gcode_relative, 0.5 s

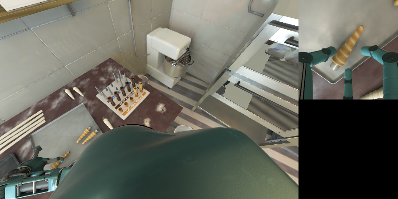R 325 481 828, 7 -13 -99, -84 -55 1, 59, tips 0 -38 152, 33 19 152, -33 19 153. Base. Camera 89 -31 1534, 44 -24 -86, -48 -88 0

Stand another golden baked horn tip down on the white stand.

G91 G1 X1.9 Y1.0 Z-21.9 A0.0 B0.0 C0.0 S48.9
M100 (thumb) 0.0 4.9 0.1
M100 (index) -4.0 -2.1 0.1
M100 (middle) 5.0 -3.1 0.1
